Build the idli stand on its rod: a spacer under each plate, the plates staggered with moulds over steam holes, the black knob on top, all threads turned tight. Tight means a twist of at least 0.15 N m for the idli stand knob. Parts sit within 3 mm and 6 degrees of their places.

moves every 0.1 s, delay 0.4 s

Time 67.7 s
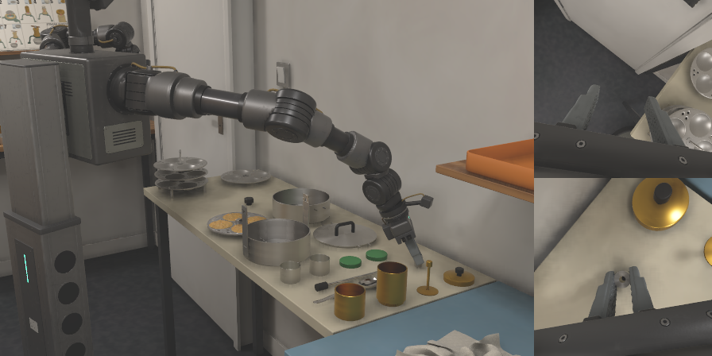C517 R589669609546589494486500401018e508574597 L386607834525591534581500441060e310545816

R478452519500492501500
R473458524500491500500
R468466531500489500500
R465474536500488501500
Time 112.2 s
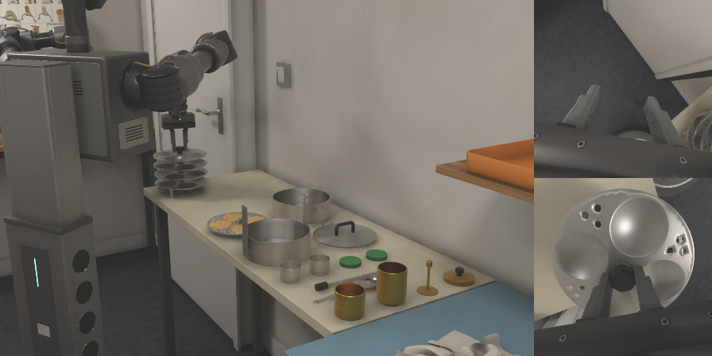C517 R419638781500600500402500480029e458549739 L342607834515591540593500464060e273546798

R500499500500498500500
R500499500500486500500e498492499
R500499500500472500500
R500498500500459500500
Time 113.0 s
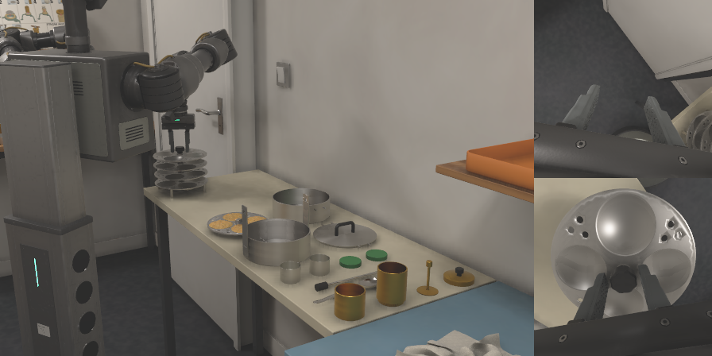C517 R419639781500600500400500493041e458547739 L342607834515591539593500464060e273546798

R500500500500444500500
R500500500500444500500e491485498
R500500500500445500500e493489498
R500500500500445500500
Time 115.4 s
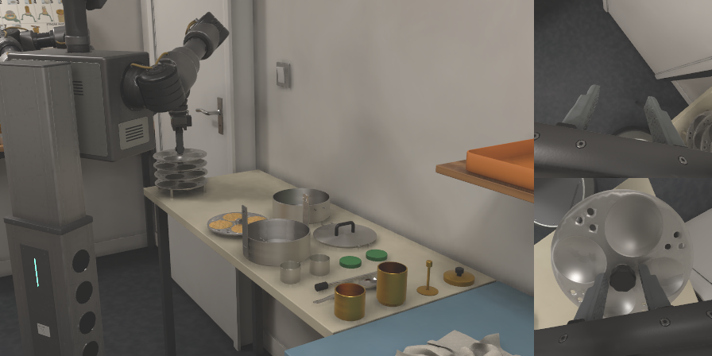C517 R419638781500600500470500595041e451535738 L342607834515591539593500464060e273546798

R500500499500501500460
hold
hold
hold
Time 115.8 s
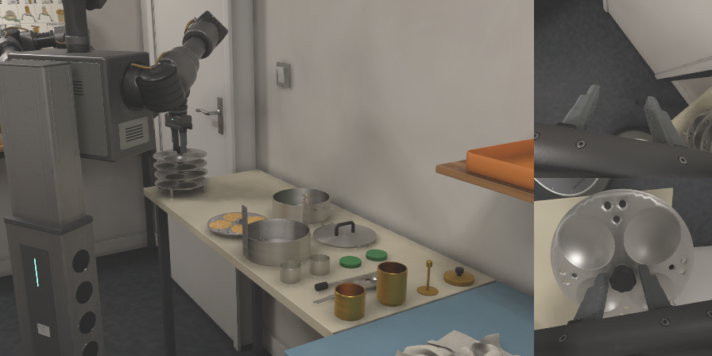C517 R419638781500600500439500579041e450534738 L342607834515591539593500464060e273546798

hold
hold
R500500500500514500500
R500500500500529500500
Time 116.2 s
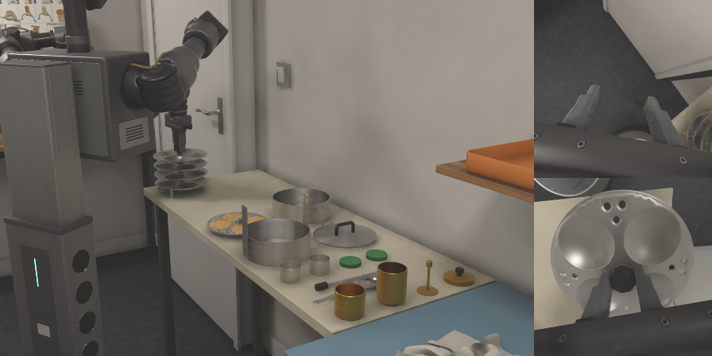C517 R419638781500600500440500580029e451534738 L342607834515591539593500464060e273546798

R500501500500542500500
R500502500500551500500
R500502500500555501500
R500502500500556501500
R500502500500556500500
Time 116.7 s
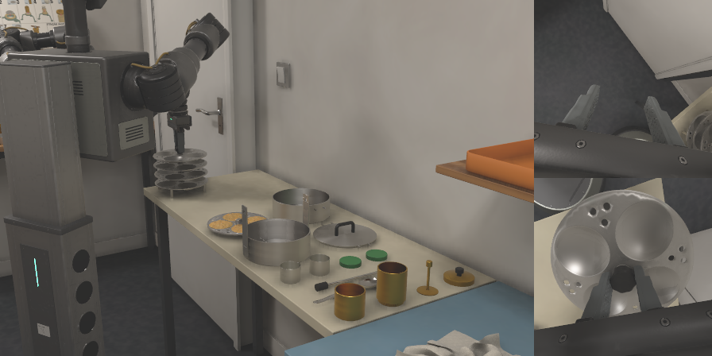C517 R419638781500600500465500594029e452536738 L342607834515591539593500464060e273546798

R500502500500556500500
R500502500500556500500
R500502500500555500500e504511501
R500502500500556500500e502504500
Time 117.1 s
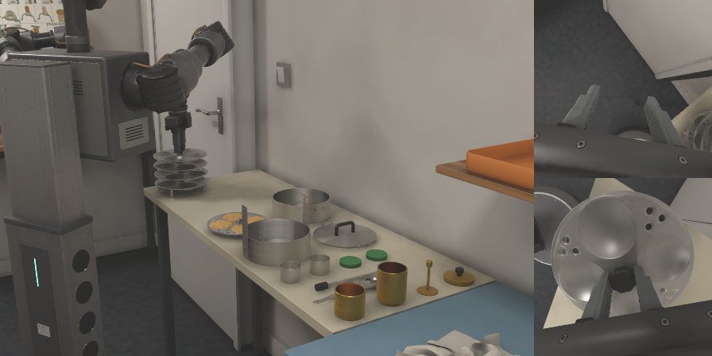C517 R419638781500600500544500590029e455542738 L342607834515591539593500464060e273546798

R500502500500556500500e501503500
R500502500500556500500e501502500
R500502500500555500500e500500500
R500502500500556500500e500500500
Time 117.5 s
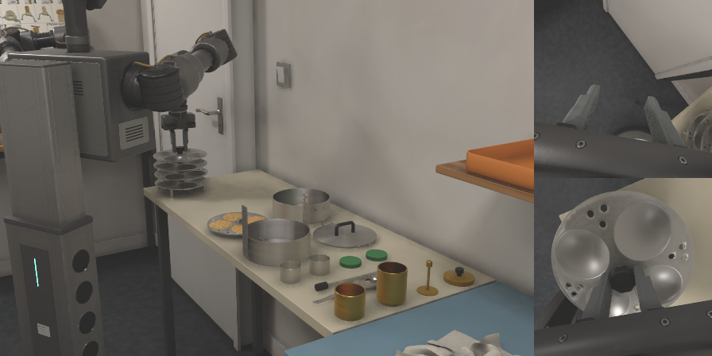C517 R419638781500600500596500528029e458547739 L342607834515591539593500464060e273546798

R500502500500557500500e501502500
R500502500500555500500e501502500
R500502500500556500500e499499500
R500502500500556500500
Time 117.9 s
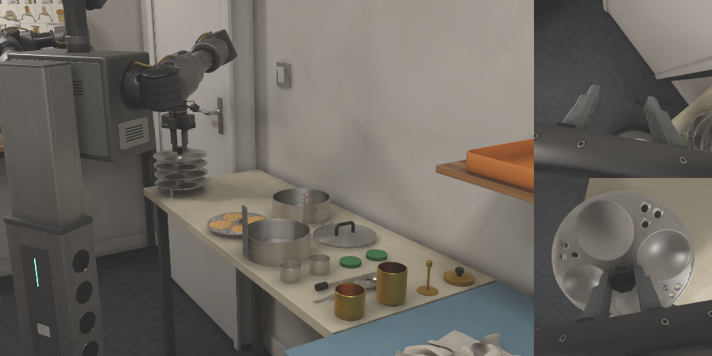C517 R419638781500600500585500448029e458547739 L342607834515591540593500464060e273546798

R500502500500556500500e500501500
R500502500500556500500e499498500
R500502500500556500500e499498500
R500502500500556500500e501502500
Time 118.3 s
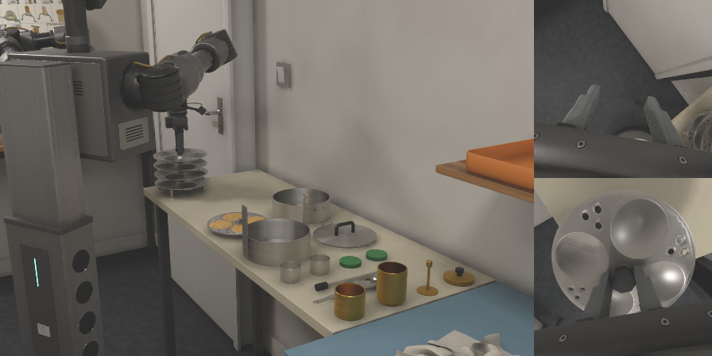C517 R419638781500600500519500402029e458547739 L342607834515591539593500464060e273546798

R500502500500555500500e501502500
R500502500500556500500e501502500
R500502500500555500500e500501500
R500502500500547500500
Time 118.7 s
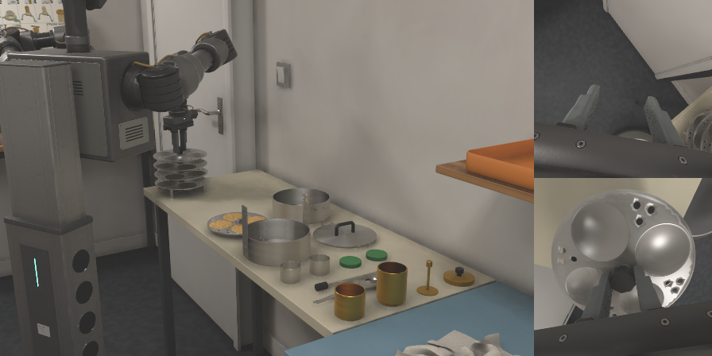C517 R419638780500600500440500420029e458547739 L342607834515591540593500464060e273546798

R500502500500536500512
R500502500500520500500
R500502500500507500500
R500501500500501500500
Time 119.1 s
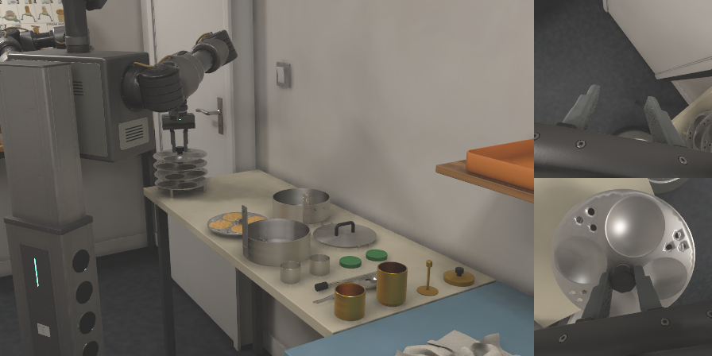C517 R419639780500600500401500488029e458548739 L342607834515591539593500464060e273546798

R500500500500498500500
R500499500500486500500e497493500
R500499500500472500500
R500498500501458500500
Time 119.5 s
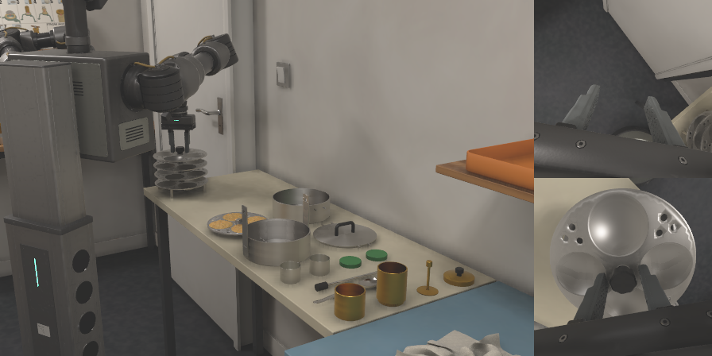C517 R419639781500600500401500514041e459550739 L342607834515591539593500464060e273546798

R499498499500449500500
R500499499500445500500e493485499
R500500500500445500500
R501500500500444500500
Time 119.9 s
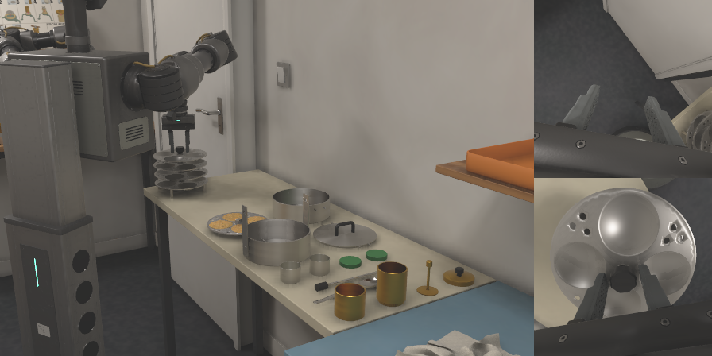C517 R419639781500600500401500485041e458548739 L342607834515591539593500464060e273546798

R500500500500444500500e492486498
R500500500500445500500
R500499500500445500500
R500499500500445500500e496492499
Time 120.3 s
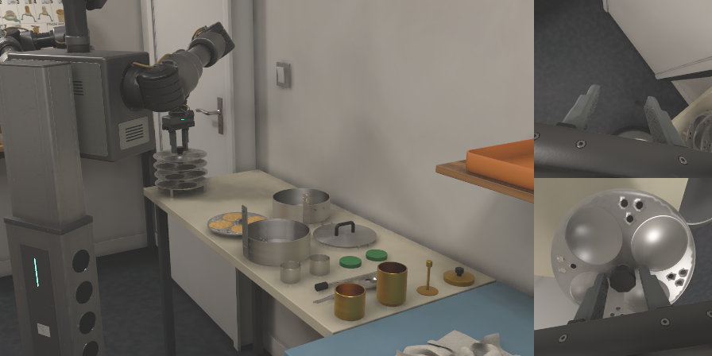C517 R419639781500600500443500418041e456542738 L342607834515591539593500464060e273546798

R500500499501445500500
R501500500501445500500e500497499
R501500500500444500500e501502500
R500500500500444500500e501502500
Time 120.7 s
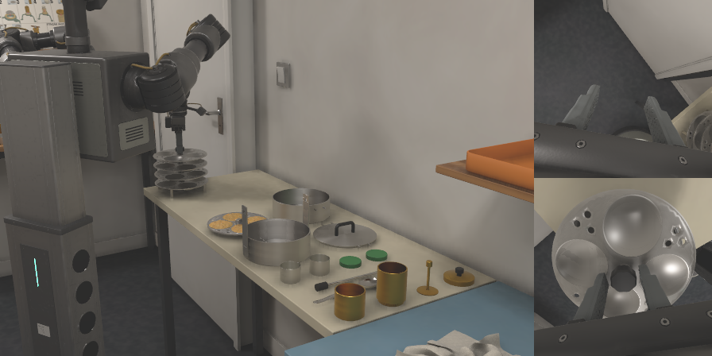C517 R419638781500600500523500403041e452537738 L342607834515591539593500464060e273546798

R500500500500444500500e500500500
R500500500500445500500e501501500
R500500500500445500500e499499500
R500500500500444500500e500500500
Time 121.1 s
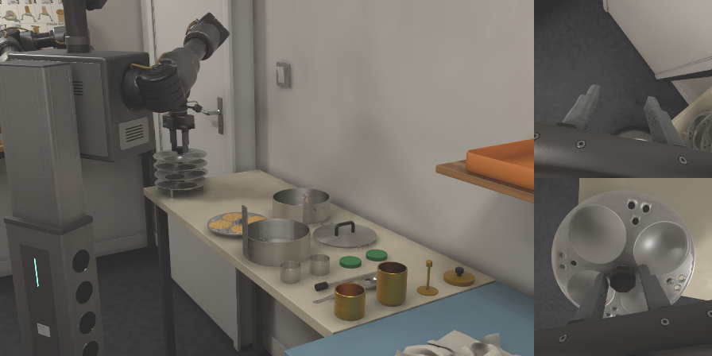C517 R419639781500600500587500451041e452536738 L342607834515591539593500464060e273546798

R500499500500444500500e502501500
R500500499500444500500e501500500
R500500500501444500500e501500500
R500500500500445500500e499500500
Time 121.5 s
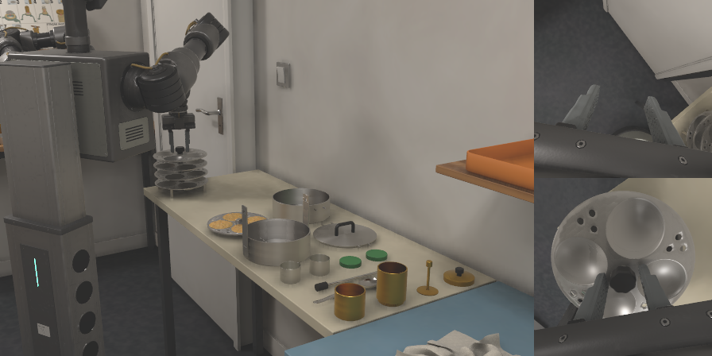C517 R419638781500600500595500532041e451536738 L342607834515591539593500464060e273546798

R500500500500444500500e499500500
R500500500500444500500e500498499
R500500500500446500500e499497499
R500500499500453500500
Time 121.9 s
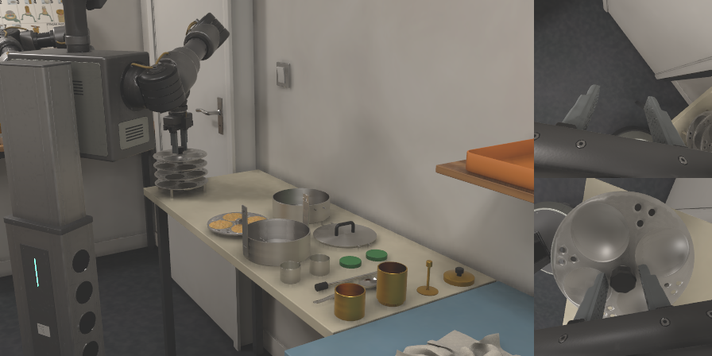C517 R419638781500600500540500591041e452536738 L342607834515591539593500464060e273546798

R500499499500464500500
R500499499500480500500
R500500500
hold
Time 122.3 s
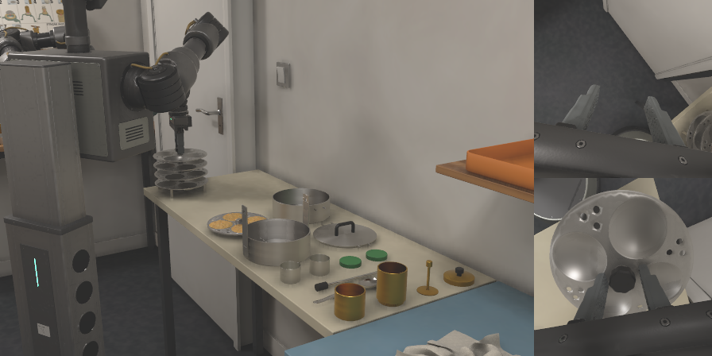C517 R419639781500600500462500592041e451535738 L342607834515591539593500464060e273546798

R501500500500500500460
hold
hold
hold
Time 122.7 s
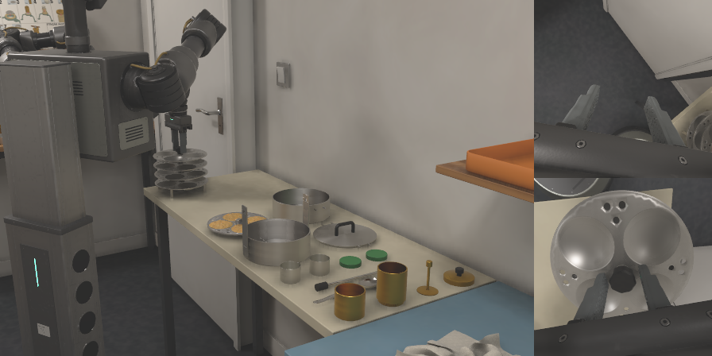C517 R419638781500600500440500580041e449533737 L342607834515591539593500464060e273546798

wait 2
R500500499500514500500
R500501499500529500500
R500502500500542500500
R500502500500551500500
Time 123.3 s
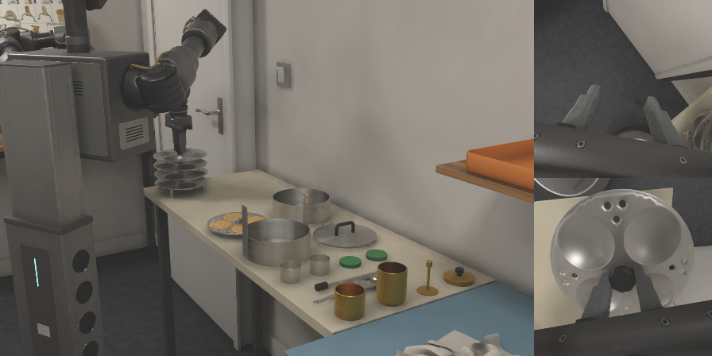C517 R419638781500600500440500580029e449533737 L342607834515591539593500464060e273546798

R500502500500556500500
R500502500500555501500
R500502500500556501500
R500502500500556500500
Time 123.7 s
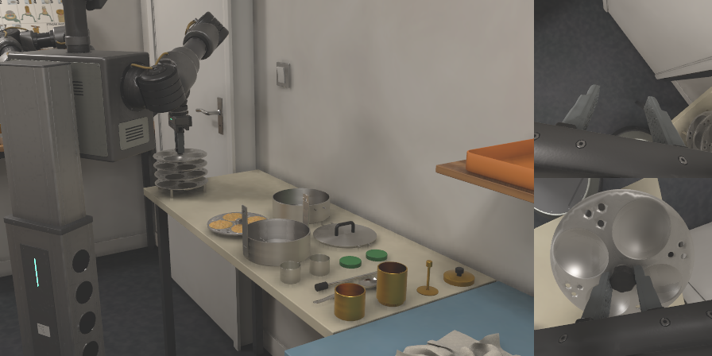C517 R419638781500600500473500596029e451536738 L342607834515591539593500464060e273546798

R500502500500556500500
R500502500500556500500
R500502500500556500500e504511501
R500502500500556500500e500504501
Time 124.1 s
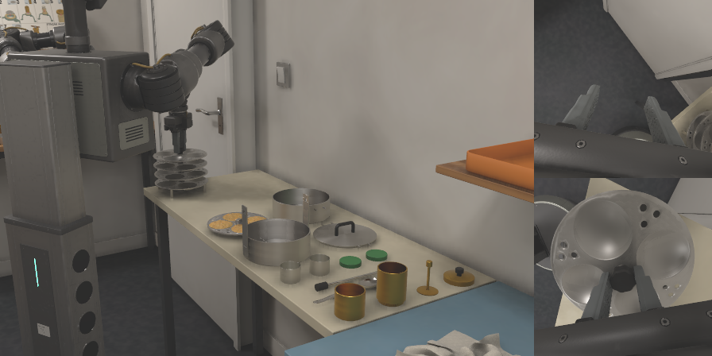C517 R419639780500600500553500585029e456542738 L342607834515591539593500464060e273546798

R500502500500556500500e501502500
R500502500500556500500e501502500
R500502500500555500500e500500500
R500502500500556500500e500501500
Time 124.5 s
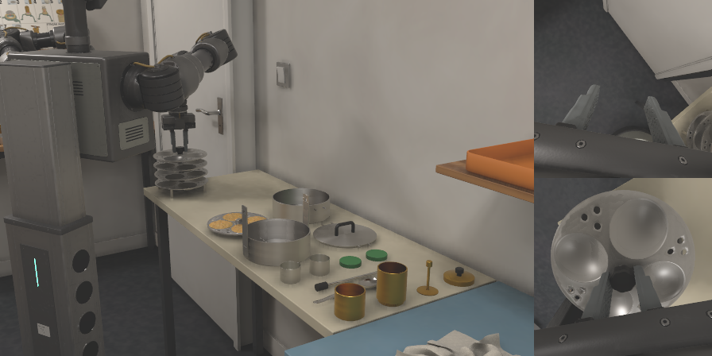C517 R419639780500600500598500518029e458547739 L342607834515591539593500464060e273546798

R500502500500556500500e500501500
R500502500500556500500e501502500
R500502500500556500500e500500500
R500502500500555500500e501502500
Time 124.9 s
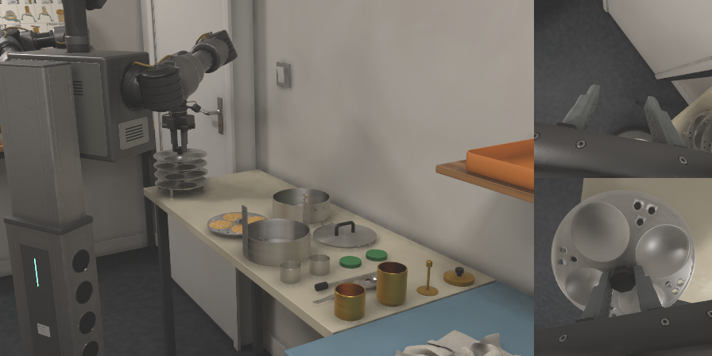C517 R419639780500600500580500440029e458547739 L342607834515591539593500464060e273546798

R500502500500555500500e500501500
R500502500500556500500e500501500
R500502500500556500500e500500500
R500502500500556500500e501502500
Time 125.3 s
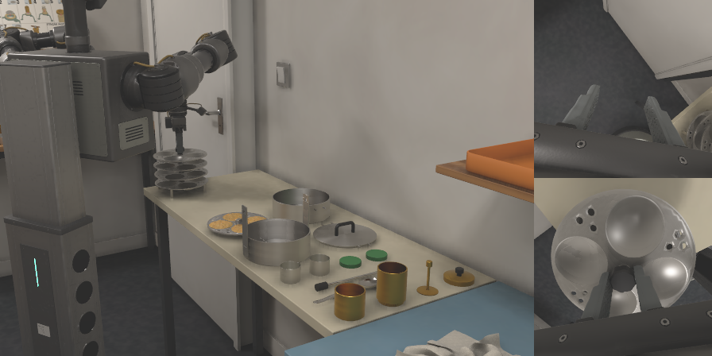C517 R419639781500600500509500400029e458548739 L342607834515591539593500464060e273546798

R500502500500556500500e501501500
R500502500500554500500
R500502500500546500500e504508500
R500502500500536500512
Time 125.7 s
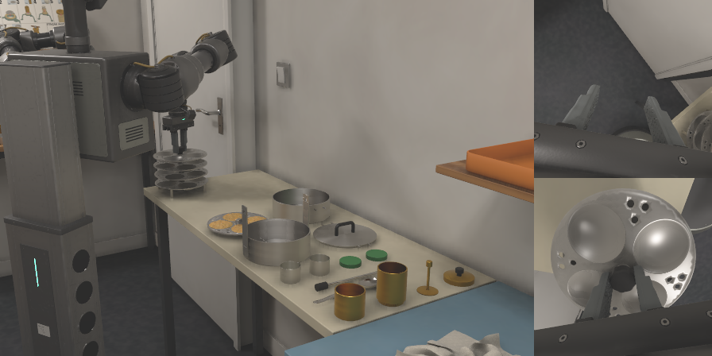C517 R419639781500600500433500426029e458548739 L342607834515591539593500464060e273546798

R500502500500520500500
R500502500500507500500
hold
R500500500500498500500
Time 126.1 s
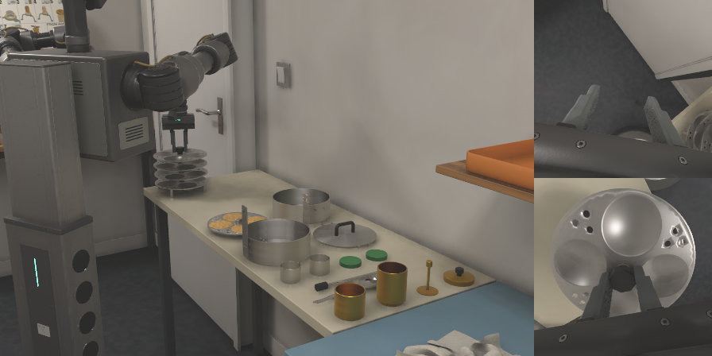C517 R419639781500600500400500494029e459549739 L342607834515591539593500464060e273546798

R500499499500486500500
R500499499501472500500
R500499500500458500500e497489499
R500499500500449500500
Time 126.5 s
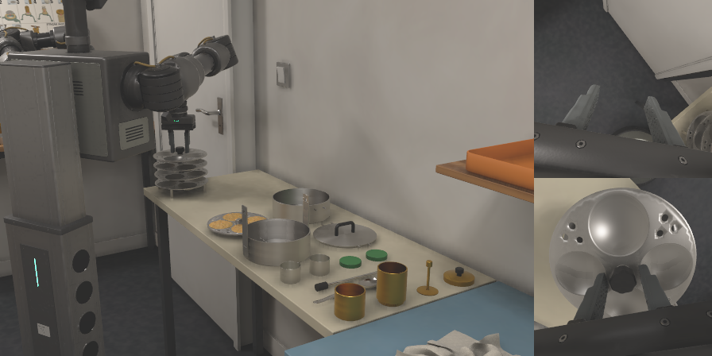C517 R419639781500600500401500513041e459551739 L342607834515591539593500464060e273546798

R500499500500445500500e493484499
R500499500500444500500
R500499500500445500500
R500500500500445500500
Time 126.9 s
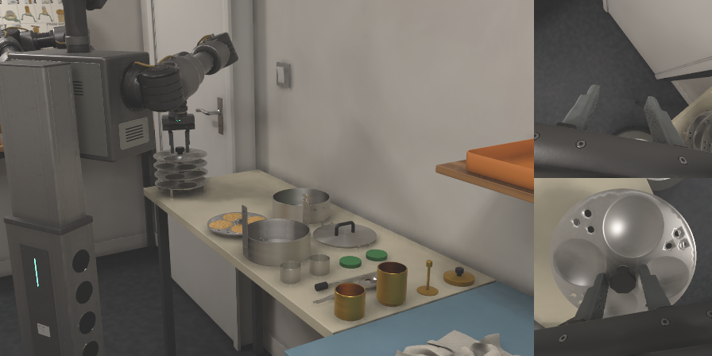C517 R419639780500600500403500475041e458548739 L342607834515591539593500464060e273546798

R500500500500444500500e492485498
R500500499500444500500
R500499499500445500500
R500499500500444500500e496491498
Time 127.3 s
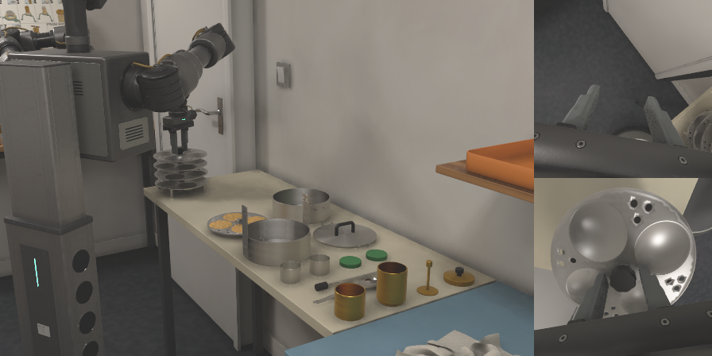C517 R419639781500600500453500412041e456542739 L342607834515591539593500464060e273546798

R500500500500444500500e499499500
R501500500501444500500
R501500500501444500500e501500500
R500500500500445500500e501501500
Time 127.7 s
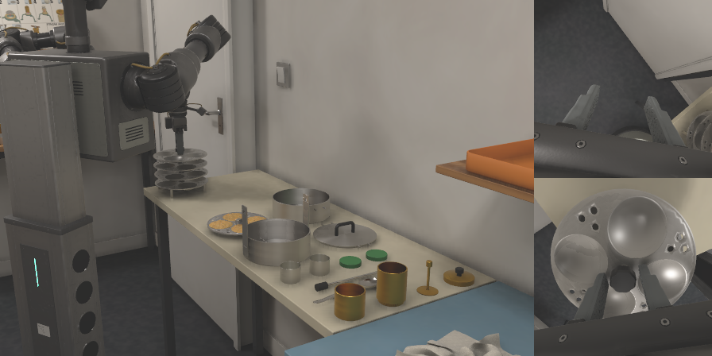C517 R419639781500600500533500406041e452537738 L342607834515591539593500464060e273546798

R499500500500445500500e500501500
R500500500500445500500e499500500
R500500500500444500500e500500500
R500500500500445500500e501500500
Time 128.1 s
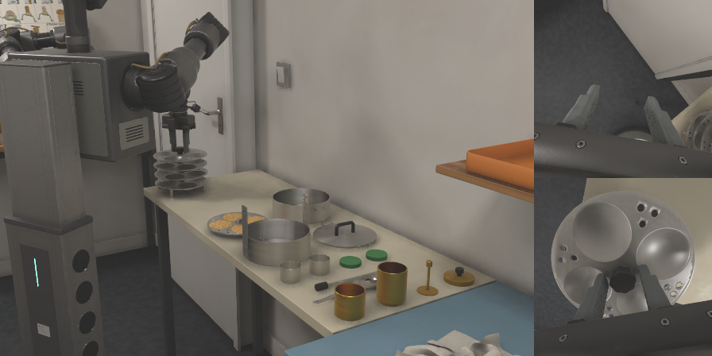C517 R419639781500600500592500462041e452536738 L342607834515591539593500464060e273546798

R500500500500444500500e501501500
R500500500500445500500e499499500
R500500500500444500500e500500500
R500499500500444500500e502501500
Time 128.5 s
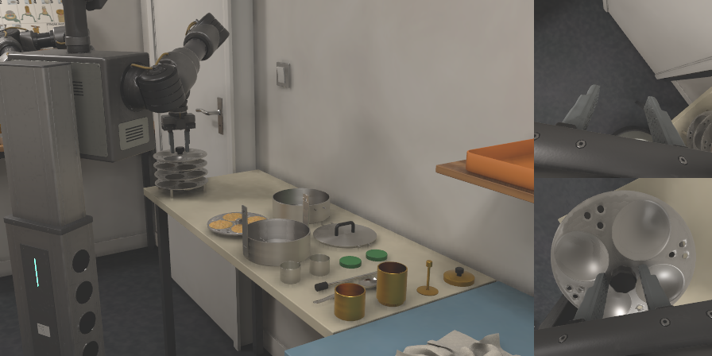C517 R419639781500600500590500543041e451536738 L342607834515591539593500464060e273546798

R500500499500445500500e501501500
R501500499500446500500e501501500
R501500500500453500500
R500499500500464500500
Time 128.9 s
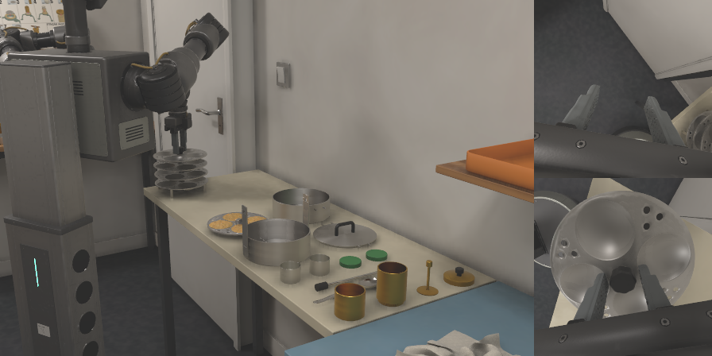C517 R419639781500600500529500596041e451536738 L342607834515591539593500464060e273546798

R499500500500479500500
R500500499
hold
R501500500500501500460
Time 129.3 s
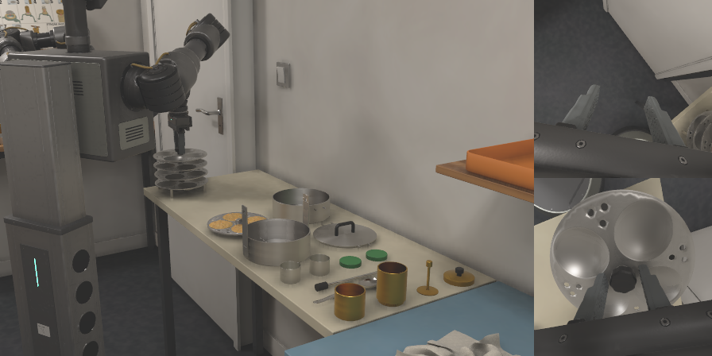C517 R419639781500600500454500589041e451536738 L342607834515591539593500464060e273546798

hold
hold
hold
hold
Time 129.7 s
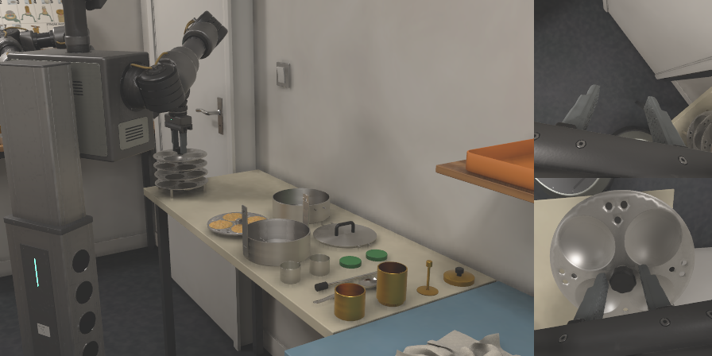C517 R419639781500600500438500579041e450534738 L342607834515591539593500464060e273546798

hold
R500500500500513500500
R500501500500527500500
R500501500500538500500
R499502500500547500500
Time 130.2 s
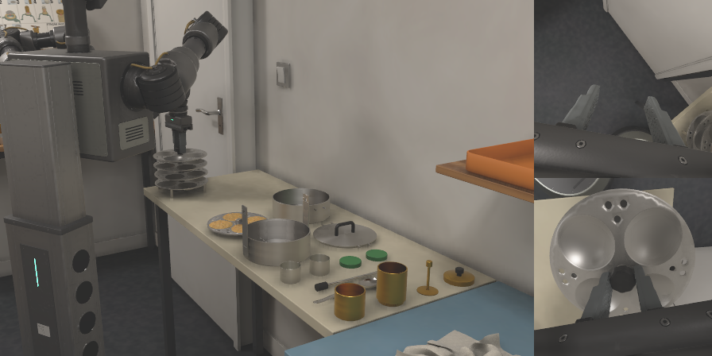C517 R419639781500600500439500579029e450535738 L342607834515591539593500464060e273546798

R499502500500551500500
R499503500500552501500
R500503500501551501500
R500504500500551500500
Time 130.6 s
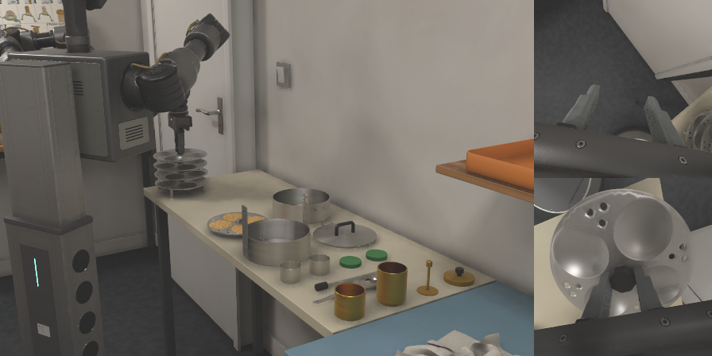C517 R419639781500600500469500595029e452537738 L342607834515591539593500464060e273546798

R500504500500552500500
R500505500500552500500
R500505500500552500500e504512501
R500506500500552500500e500506501
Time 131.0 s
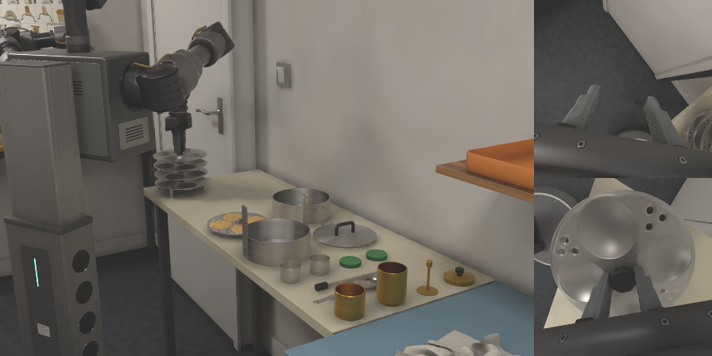C517 R419639781500600500544500590029e456543738 L342607834515591539593500464060e273546798

R500506500500552500500e500505501
R500507500500551500500e500505501
R500507500500543500500e500505501
R500508500500533500500
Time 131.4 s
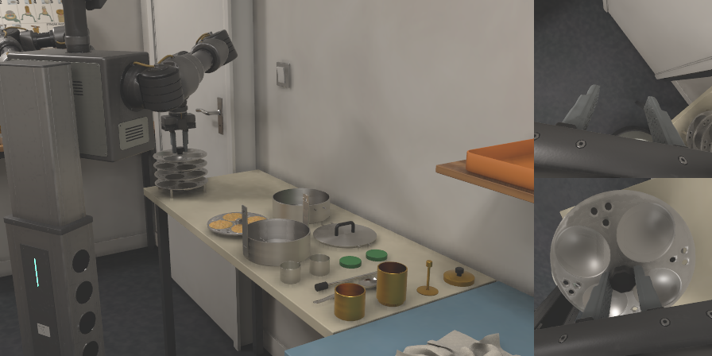C517 R419639780500600500594500534029e458548739 L342607834515591540593500464060e273546798

R500508500500518501500
R500508500500507501500
hold
R500508500499500500500
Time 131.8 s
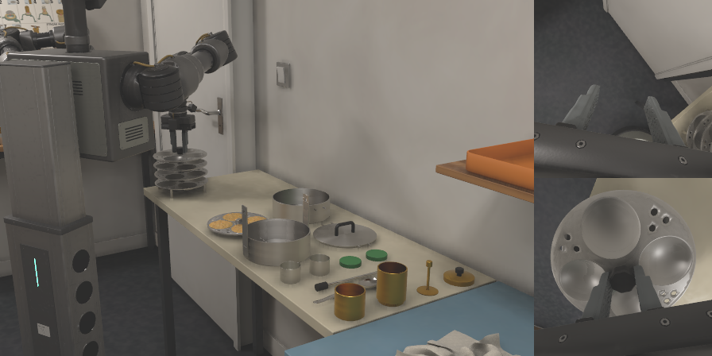C517 R419639780500600500593500463029e458548739 L342607834515591540593500464060e273546798

hold
hold
R500507500499507500500e497501501
R500507500500515500500e498498500
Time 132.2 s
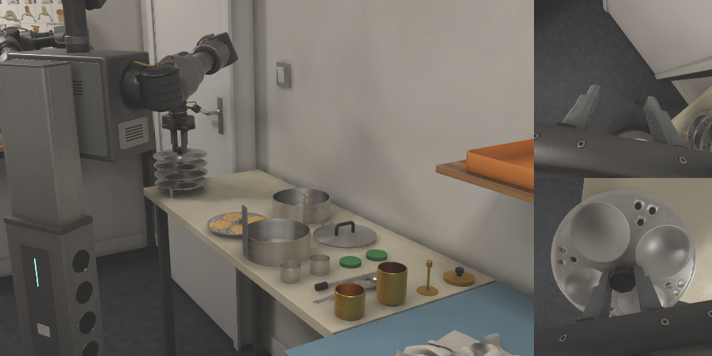C517 R419639780500600501586500448029e459549739 L342607834515591540593500464060e273546798

R500507500500518500500e498502501
R500507500499518500500e500506501
R500507500499518500500e501507501
R500507500500518500500e499503501
R500507500500518500500e500500500
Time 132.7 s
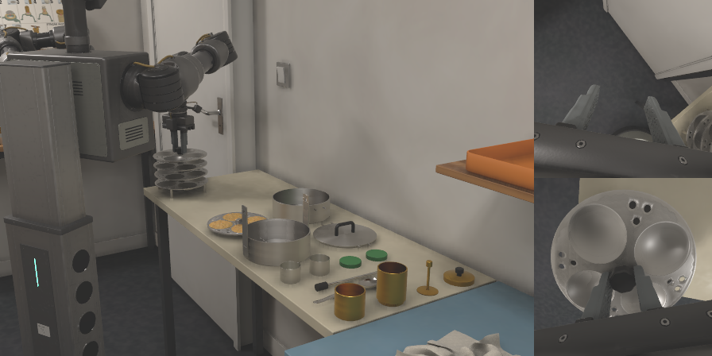C517 R419639780500600501579500439029e458548739 L342607834515591540593500464060e273546798

R500507500500518500500e498502501
R500507500500519501500e500505501
R500507500500519501500
R500507500500518500500
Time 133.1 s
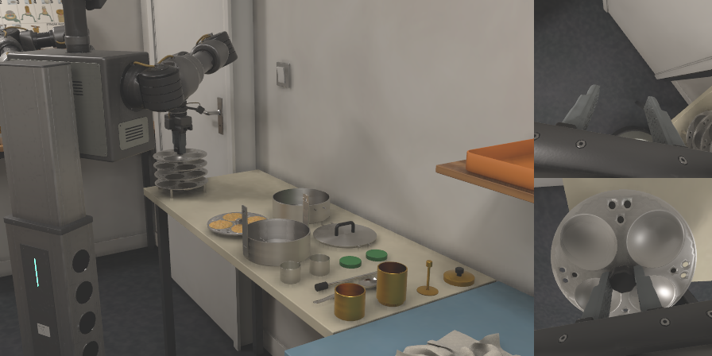C517 R419639780500600500560500420029e458548739 L342607834515591540593500464060e273546798

R500507500499518500500e500506501
R500507500500519500500e499499500
R500507500500519500500
R500507500499519500500
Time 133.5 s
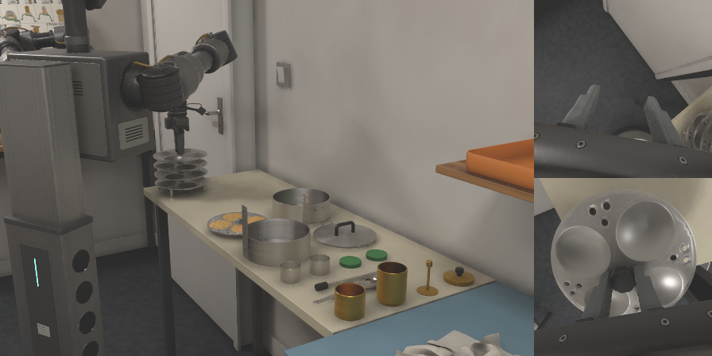C517 R419639781500600501536500407029e458548739 L342607834515591540593500464060e273546798

R500507500499518501500
R500507500500514501500
R500507500500510500500e501502500
R500507500500508500500e498501501
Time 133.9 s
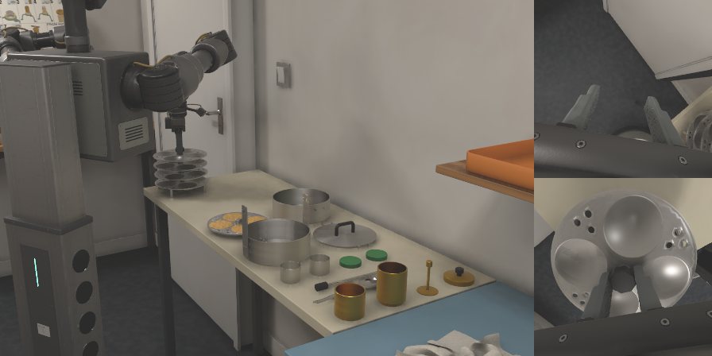C517 R419639781500600501510501401029e458548739 L342607834515591540593500464060e273546798

R500500501500499500500e500501500
hold
hold
R500500500500500500500
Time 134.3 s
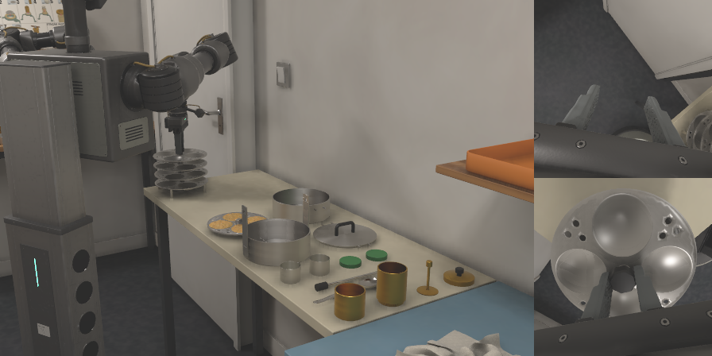C517 R419639781500600500490500400029e458549739 L342607834515591540593500464060e273546798

hold
R500500500500500500531
hold
hold
